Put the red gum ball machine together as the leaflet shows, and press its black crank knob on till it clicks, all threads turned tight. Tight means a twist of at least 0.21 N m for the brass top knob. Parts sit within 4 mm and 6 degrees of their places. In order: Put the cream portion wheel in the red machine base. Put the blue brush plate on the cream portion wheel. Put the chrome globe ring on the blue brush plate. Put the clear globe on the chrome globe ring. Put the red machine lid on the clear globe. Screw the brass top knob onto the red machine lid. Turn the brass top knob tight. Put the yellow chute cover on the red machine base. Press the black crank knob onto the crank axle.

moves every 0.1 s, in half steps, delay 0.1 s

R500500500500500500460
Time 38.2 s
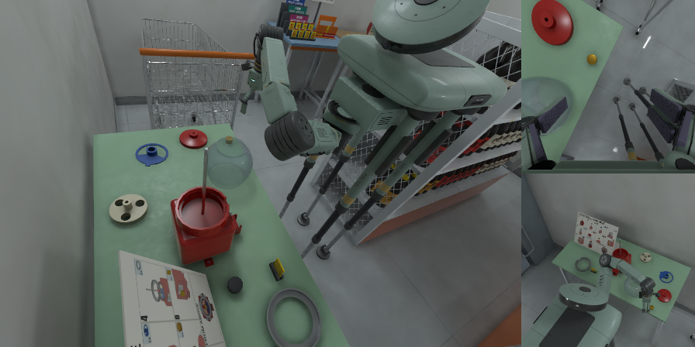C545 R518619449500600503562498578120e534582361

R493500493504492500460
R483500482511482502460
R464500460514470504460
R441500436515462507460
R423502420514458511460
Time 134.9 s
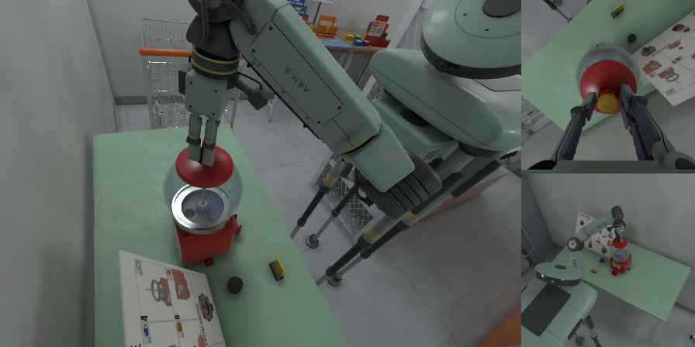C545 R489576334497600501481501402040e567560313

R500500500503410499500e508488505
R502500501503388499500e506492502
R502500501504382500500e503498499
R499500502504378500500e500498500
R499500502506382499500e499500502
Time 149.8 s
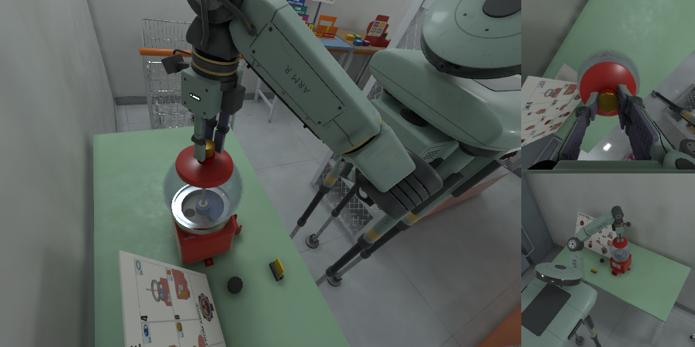C545 R489576334497600502554500584030e567560313

R500500500494620501500e502498501
R500498500496618502500e503498499
R500498500496618502500e503498499
R500498500496620502500e503500499
R500498500495618504500e503500499
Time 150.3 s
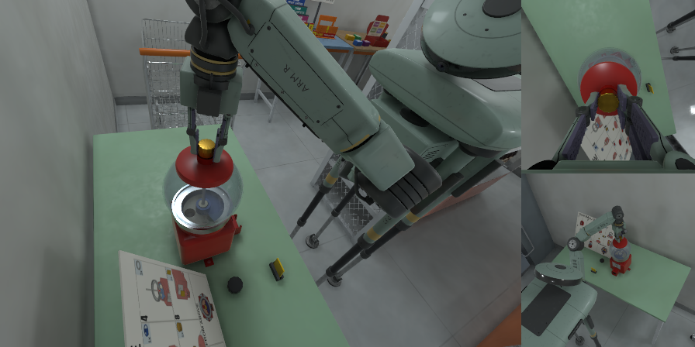C545 R489576334498600501600502494030e567559313

R500498500496620502500e503500499
R500498500496620502500e501500498
R500498500496620502500e500498500
R500498500494620501500e499498502
R500498500494620501500e499498502
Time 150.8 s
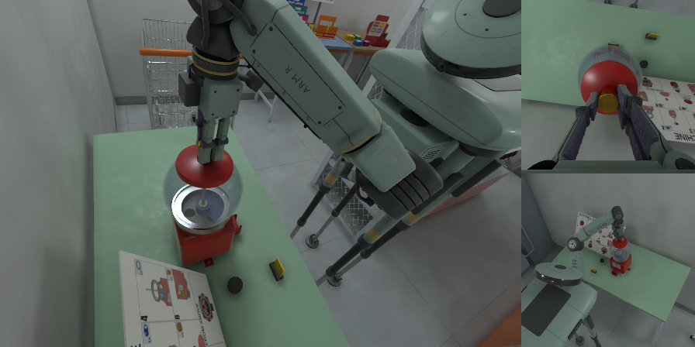C545 R489576334496600502544503410030e567560313

R500498500496592500500e499498502
R500498500496550500500
R500498500497514501500
hold
hold
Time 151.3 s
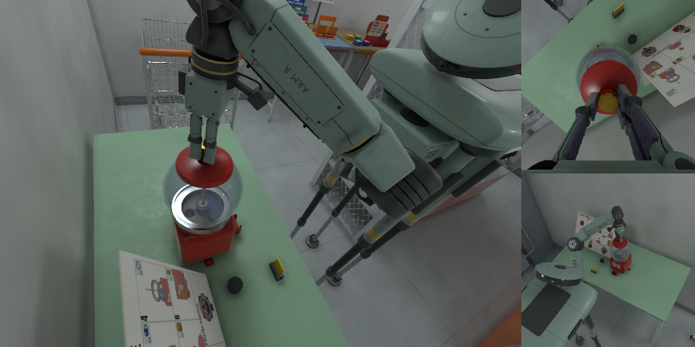C545 R489576334497600502481501402030e567560313

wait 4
R500496500498500499510
hold
hold
R500496500499500502500
hold
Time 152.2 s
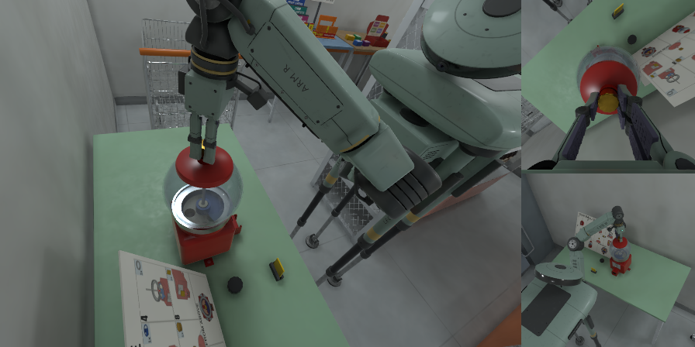C545 R489576334497600501481501402030e567559313

hold
hold
hold
R500502500500474500500
R500502500503430499500
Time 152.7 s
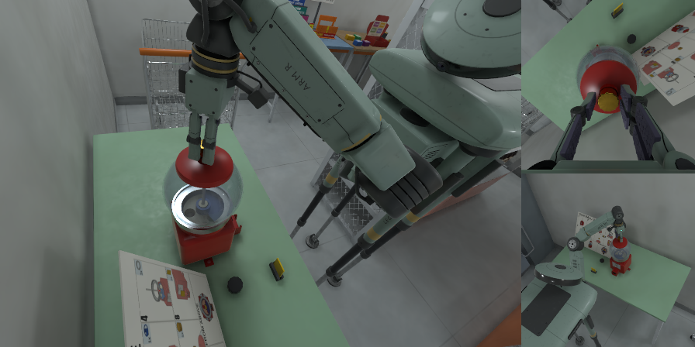C545 R489576334497600501481500402040e567559313

R500500500504396500500e507492504
R500498500504384500500e500500500
R500500500506380499500e498502499
R500500500506380499500e500500500
R500500500503382499500e500500500
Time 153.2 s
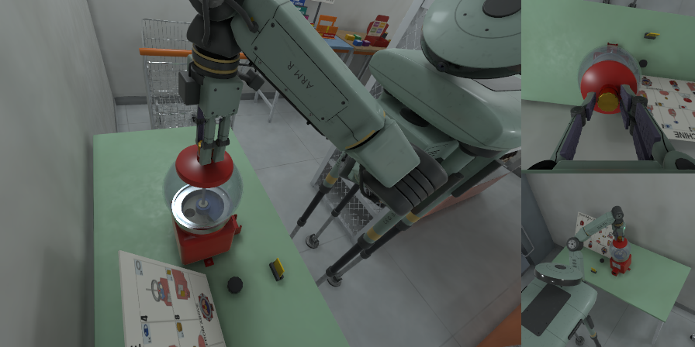C545 R489576334497600501561503421040e568558314

R500500500503384499500e500500500
R500500500504382500500e500500500
R500500500506380499500e500502500
R500500500506382499500e498500499
R500500500503380499500e498500499
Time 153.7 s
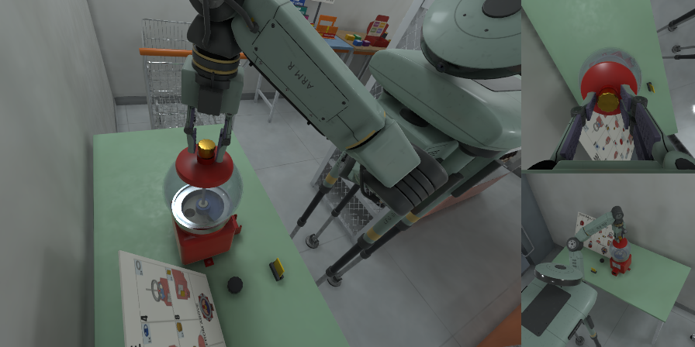C545 R489576334497600501599503514040e568558314

R500500500503382499500e500500500
R500500500504382500500e500500500
R500500500504380500500e500500500
R500500500506382499500e500500500
R500500500506380499500e500500500
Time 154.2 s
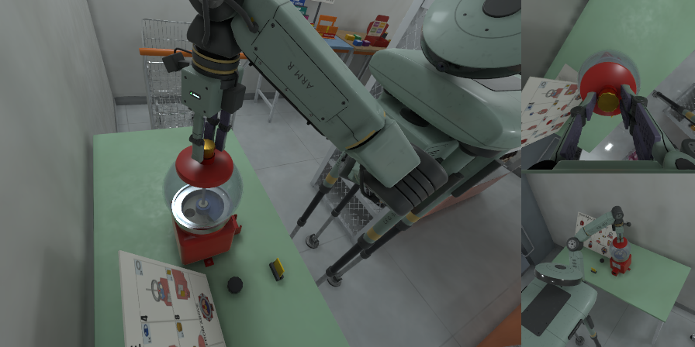C545 R489576334497600501536500593040e568558313

R500500500503382499500e500500500
R500500500503380499500e500500500
R500500500503380499500e500500500
R500500500506382499500e500500500
R500500500506380499500e500500500
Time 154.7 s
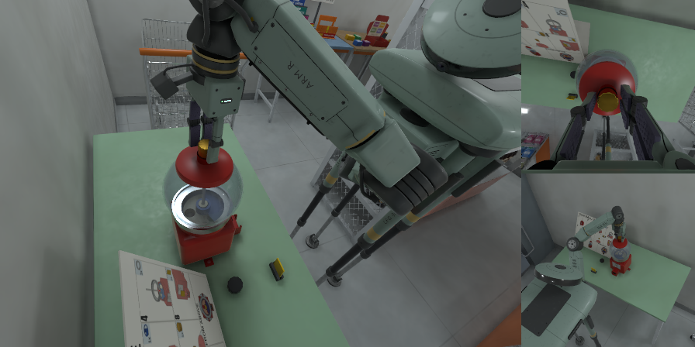C545 R489576334497600501436497577040e568558314

R500500500504382500500e500500500
R500500500503382499500e500500500
R500500500504382498500e497500501
R500500500506382499500e497500501
R500500500504380500500e500502500
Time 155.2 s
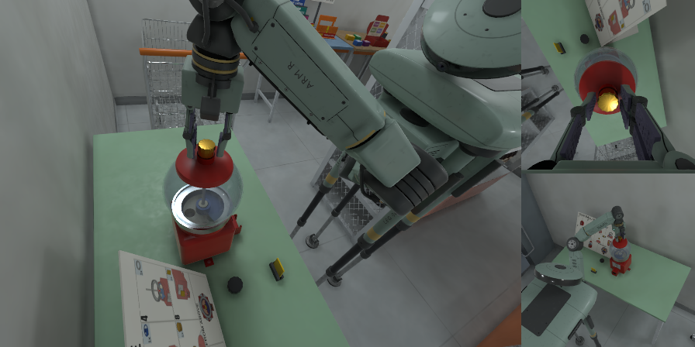C545 R489576334497600501402497482040e568558314

R500500500503382499500e500500500
R500500500503406499500e500500500
R500500500503450499500
hold
R500500500500498500500
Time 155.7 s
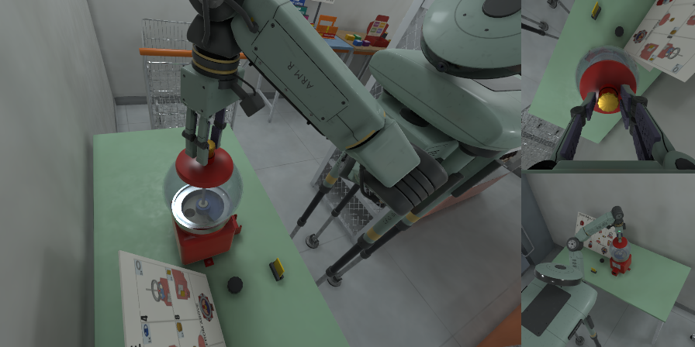C545 R489576334497600501449499414040e568558314

hold
hold
R500500500500500500484
hold
hold
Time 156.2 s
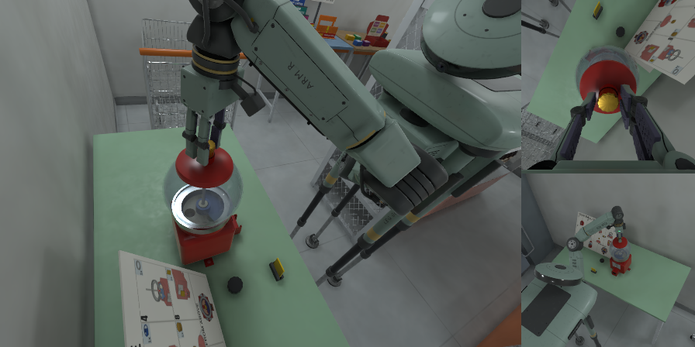C545 R489576334497600501450499414039e568558314

hold
hold
hold
R500500500500500500493
hold
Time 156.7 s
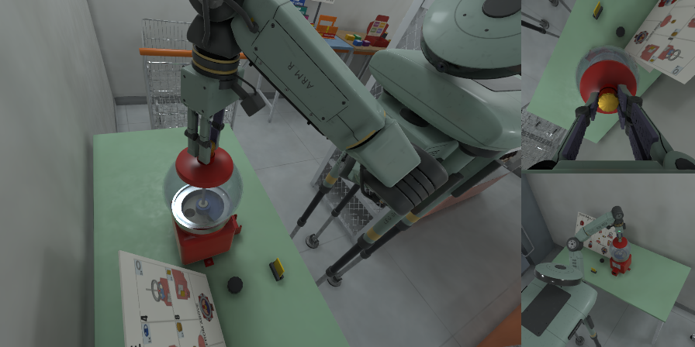C545 R489576334497600501449499414030e568558314

R500500500500528500500
R500500500497574501500e492510495
R500500500496610500500e495506497
R500500500494622501500e500500500
R500500500493626503500e502498501
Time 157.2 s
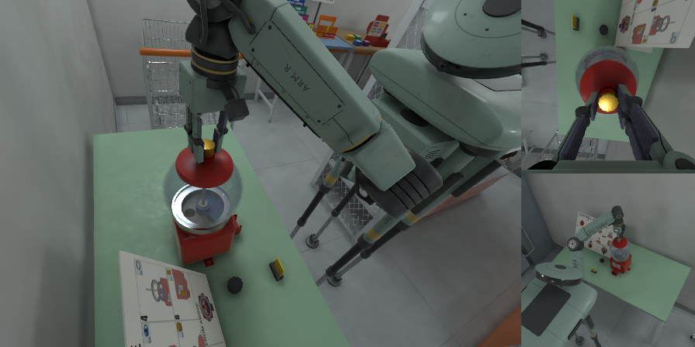C545 R489576334498600502412499453029e567559313

R500500500495626504500e503500499
R500498500496628502500e503500499
R500498500496626502500e504500498
R500498500496628502500e504498498
R500498500496624502500e503498499
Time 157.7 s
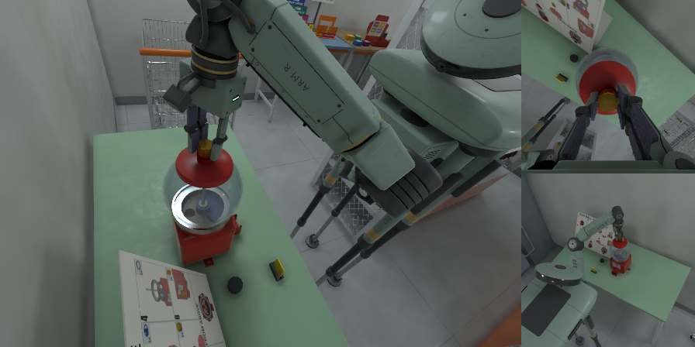C545 R489576334497600501420497560029e567559313

R500498500496624502500e500500500
R500498500494626501500e499500502
R500498500494628501500e499498502
R500498500494628501500e498496503
R499498502493624500500e498496503
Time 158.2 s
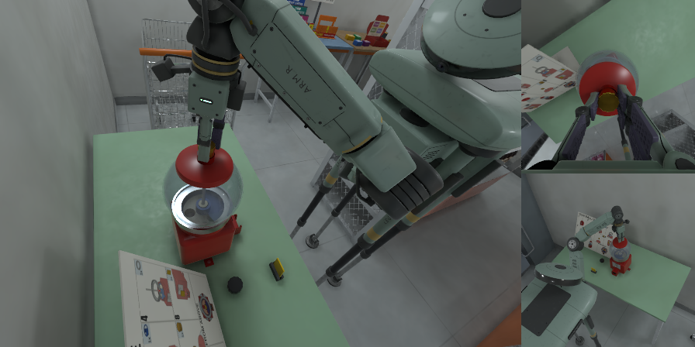C545 R489576334497600502518498598029e567559313

R499498502492628502500e501496503
R499498502493626503500e502496501
R500498500495626504500e502498501
R500498500495626504500e503498499
R500498500495624504500e503498499
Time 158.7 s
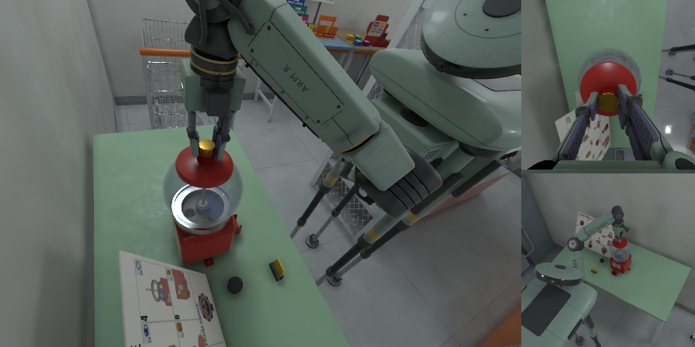C545 R489576334498600502597502526030e567559313

R500498500495626504500e503498499
R500498500495626504500e503498499
R500498500496628502500e503498499
R500498500496626502500e500498500
R500498500496626502500e500500500
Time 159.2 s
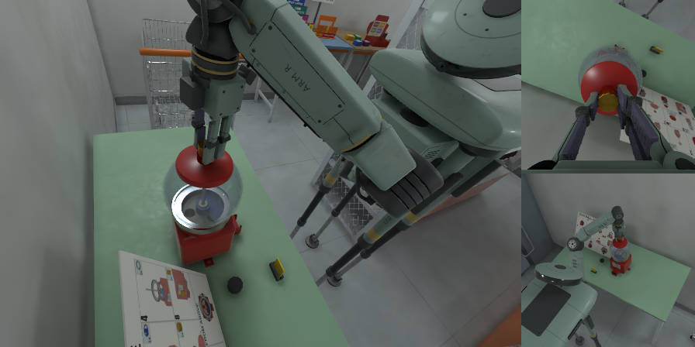C545 R489576334497600501566503425030e567559313

R500498500494626501500e499498502
R500498500494598501500e499498502
R500498500497554501500
hold
R500498500500504500504
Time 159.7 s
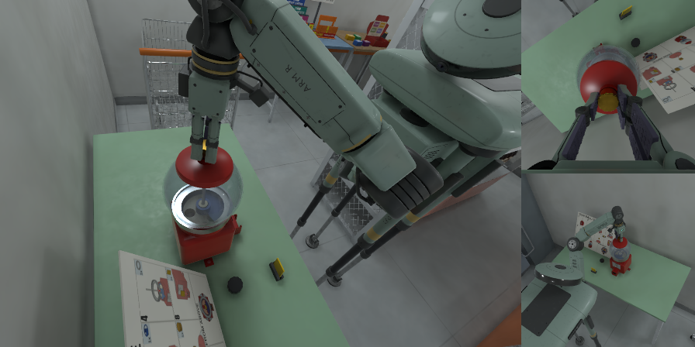C545 R489576334497600501494501400030e567559313

hold
hold
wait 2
R500498500500502500530
hold
hold
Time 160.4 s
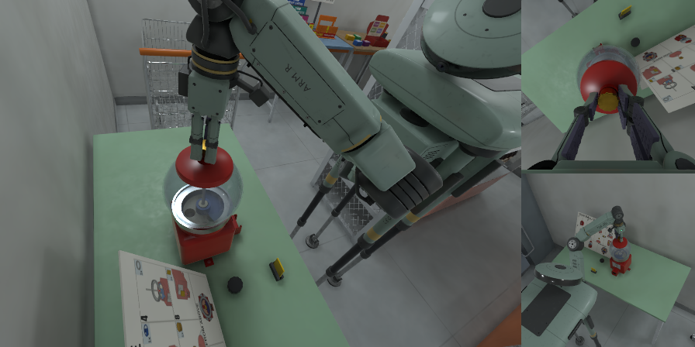C545 R489576334497600501493501400036e567559313

hold
hold
hold
R500500500500490504500
R503500499502474511500e518510483
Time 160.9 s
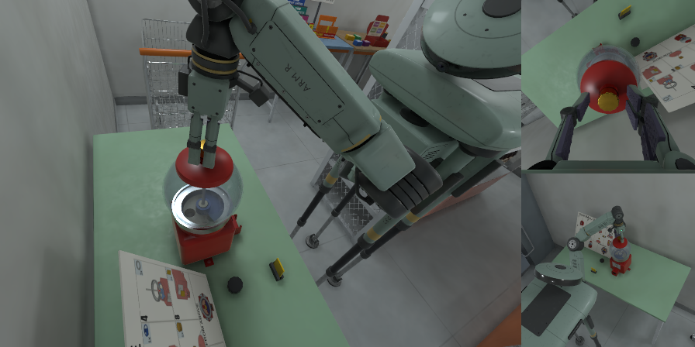C545 R489576334497600501493501400060e567559313

R506498499507454519500e530518472
R504498498514438526500
R503496499519430526500
R504496500523426527500e555514469
R506496502527426524500e545526467
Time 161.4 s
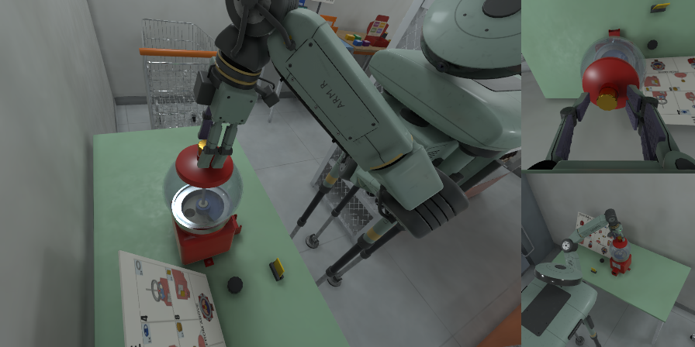C545 R490575334476597504540514409060e577562307

R506496499529428521500
R506494499533428519500e536530473
R506492499537430516500e531534474
R504494498540430516500e536526480
R504494498542430512500e526530481
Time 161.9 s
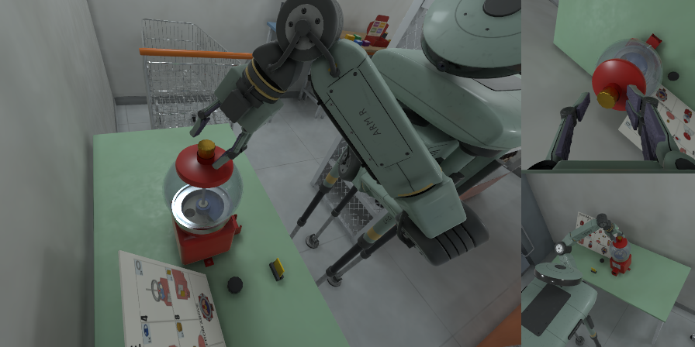C545 R491574334455589508579544459060e587569300

R507490500545430512500e521530482
R506490499547432508500
R506492499548434507500
R506490499549434505500
R506488499552434504500
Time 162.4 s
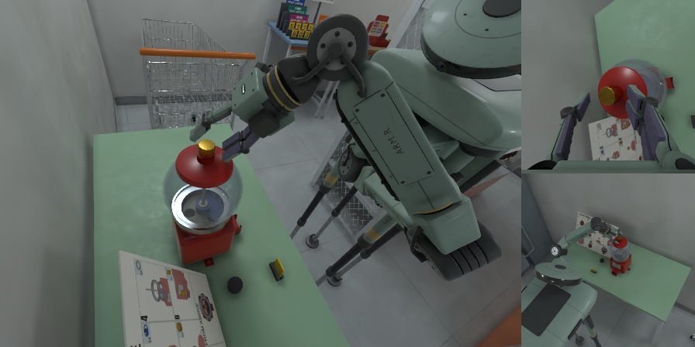C545 R493572334441580511579554530060e595574296

R507488500551436502500
R508488498553436498500e528496501
R508488498554438497500e509508496
R506488499552442497500e507506497
R504490498545450496500
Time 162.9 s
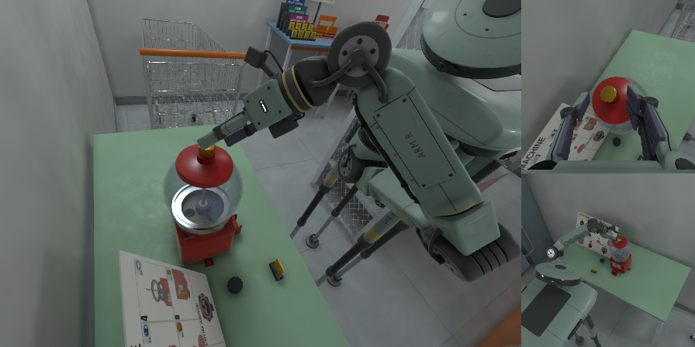C545 R495568333435575512545525586060e603573296

R503490499537458495500
R503494499527470496500e507492504
R503496499517482496500e497504498
R501498498508492498500
hold
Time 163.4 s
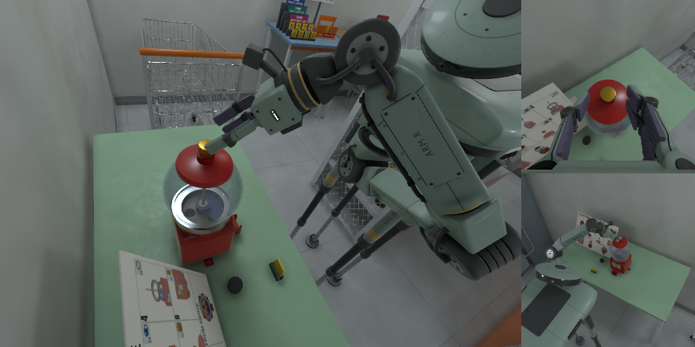C545 R496566333434575512518500598060e605572297

hold
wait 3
R500502500
hold
R500502500
hold
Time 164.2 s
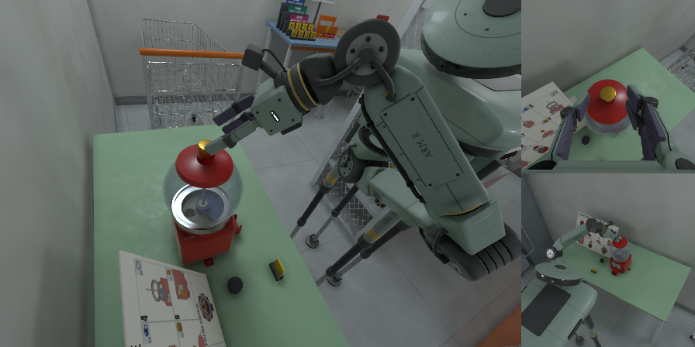C545 R495567333434575512518500598060e604572296

hold
R520508494500492500503
R542516486500486500500
R568526479499482502500
R583532474500482500500
R591536473501480498500
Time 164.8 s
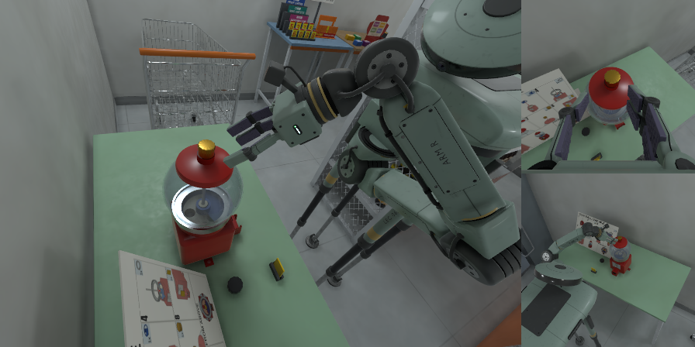C545 R505571330433574505508500600063e613574296

R594536472501480498500
R582534476500482500500
R571530479501484498500
R550522485499488497500
R534512491499492497500
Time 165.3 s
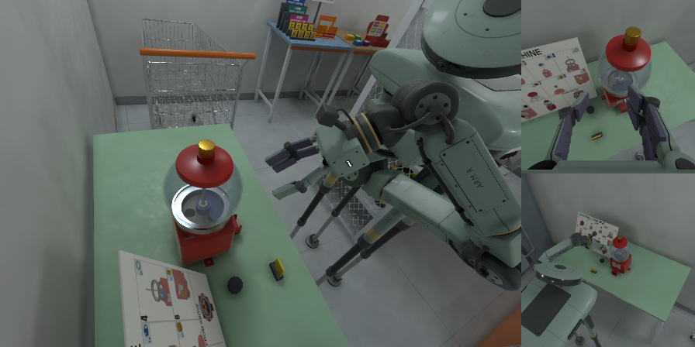C545 R526579324433574495491500600063e636584299

R517506496
R506502499501498498500
hold
hold
hold
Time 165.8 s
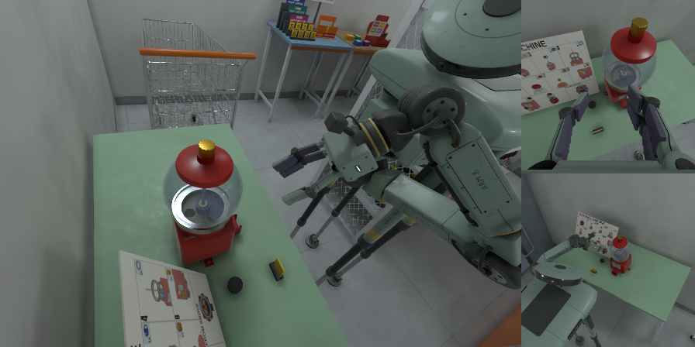C545 R530580323434575493489500599063e640585300

R500506500e498510499
R500516500e498520499
R498528499e500530500
R500538500e500538500
R500548500e501548498
R500556500e504554498
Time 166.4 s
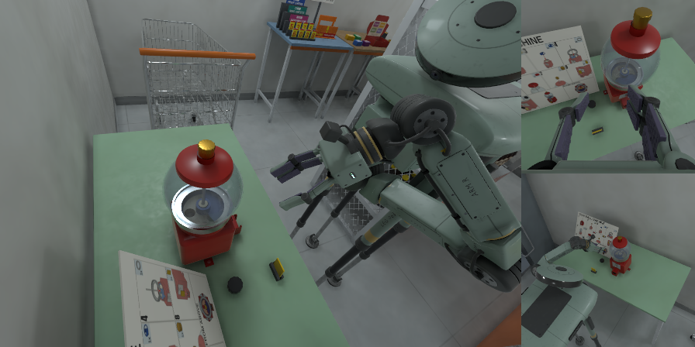C545 R530586323434575493489500599063e640590300

R500556500e503552499
R500552500e503550499
R500546500e500546500
R500544500e500546500
R500544500e500546500
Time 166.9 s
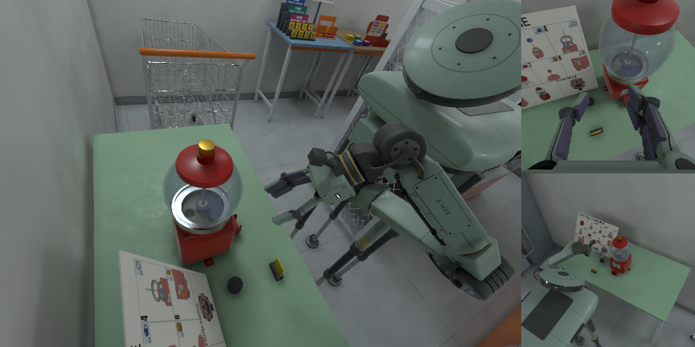C545 R530599323434575493489500599063e640604300

R500548500e500548500
R500548500e500548500
R500548500e502548501
R500546500e500546500
R500544500e500546500
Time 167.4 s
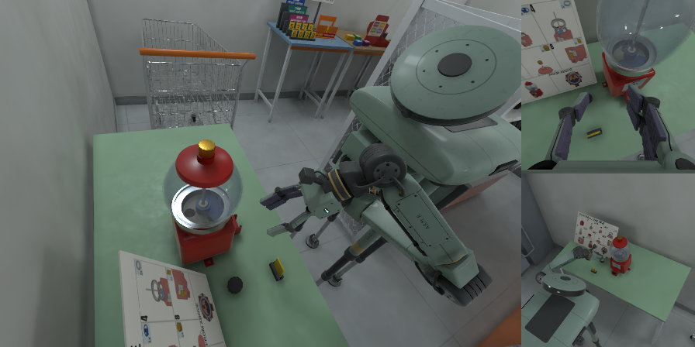C545 R530612323434575493489500599063e640616300

R500544500e500546500
R500546500e500548500
R500546500e500548500
R500542500e500544500
R500534500e497540501
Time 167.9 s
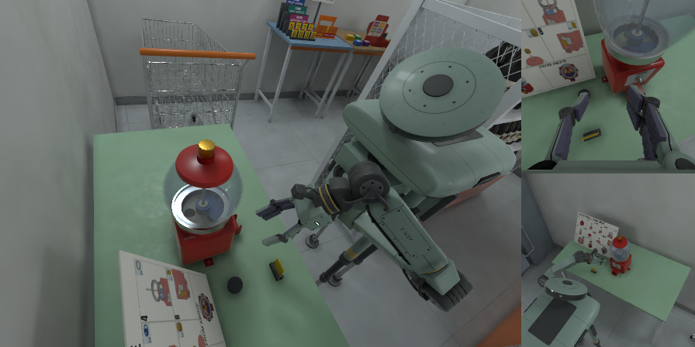C545 R530624323434575493489500599063e640628300

R500522500e497526501
hold
hold
R500502500
hold
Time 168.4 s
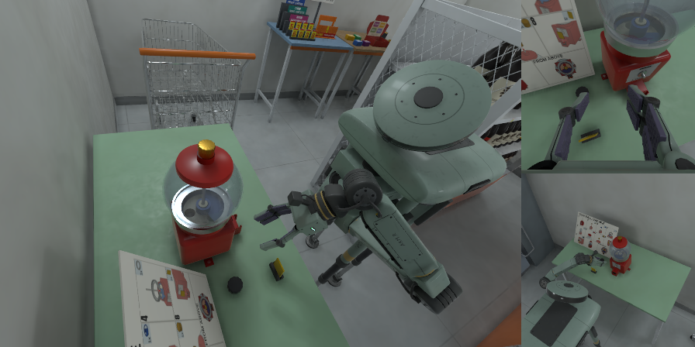C545 R530628323434575493489500599063e639633300

hold
R519508493499492497500
R540516485500484493500
R563526479502474489500
R574532474504470486500
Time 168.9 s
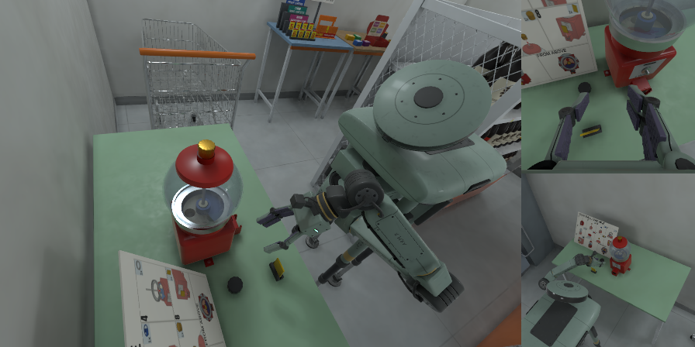C545 R533630322436576489483500599063e643634302

R573530475505470484500
R561526479504474486500
R539524487502482489500
R520524491502488494500
R508516495502494497500
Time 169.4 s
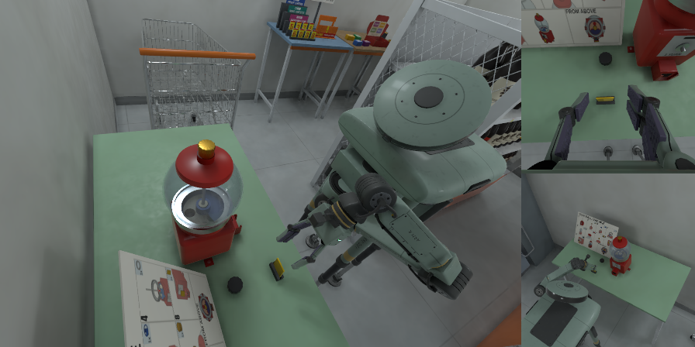C545 R549637317448583478461500592063e655634309

R501508498
hold
hold
hold
R495518497500500500495
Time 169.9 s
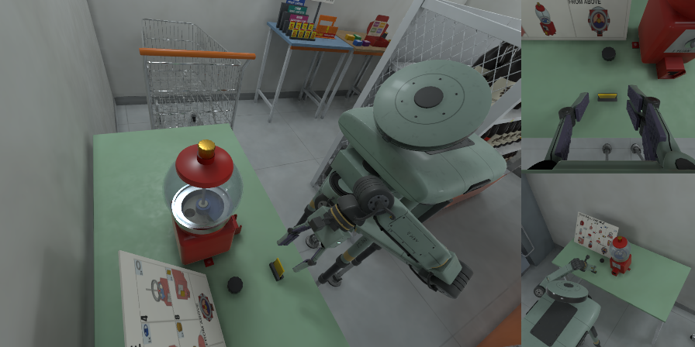C545 R550639316450584477459500591063e656634310

R488536492
R485546490500498500500
R485548493
R489540495
R493528496
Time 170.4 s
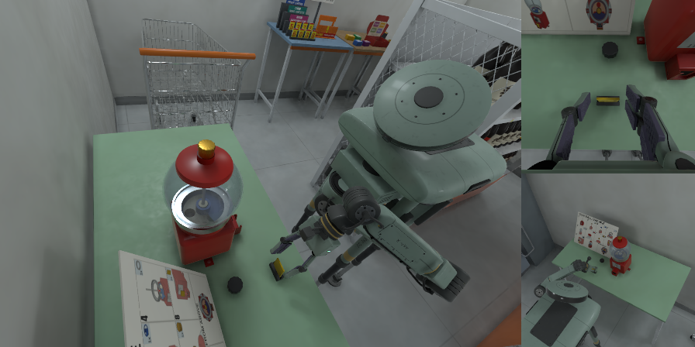C545 R547649314450584477458500591058e656638308

R497514498
R498504499
hold
hold
R500500500501500498473
hold
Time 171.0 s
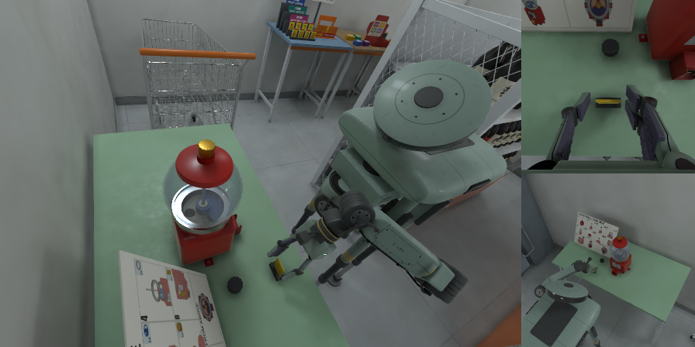C545 R546652314450584477458500591058e656639308

hold
hold
hold
hold
hold
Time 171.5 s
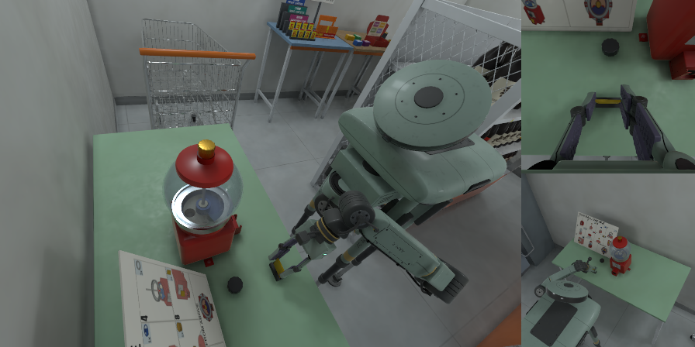C545 R546652314451584477458500591040e655639308

hold
hold
hold
Re497510493
Re481524481
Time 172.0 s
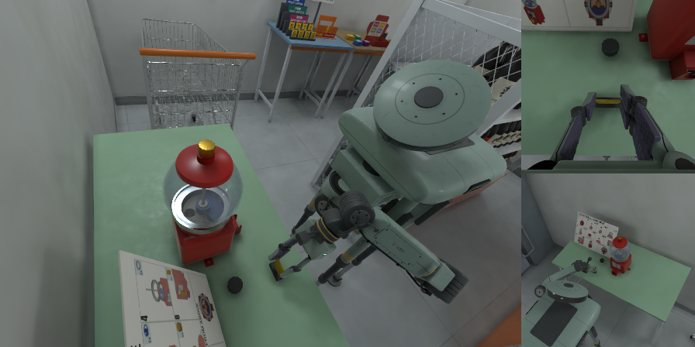C545 R546652314451584477458500591039e655639308

Re473538471
R500494500e466532471
R500472500e475502484
R496454502
R487448509499496497500
